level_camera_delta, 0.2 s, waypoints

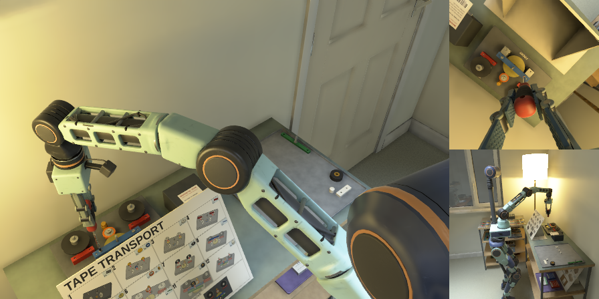R -323 806 618, -1 100 1, 11 1 -99, 31. Base. Camera 1056, 0 70 72, 100 0 0

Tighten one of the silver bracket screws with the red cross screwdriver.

R500505499500532500491 B500500500
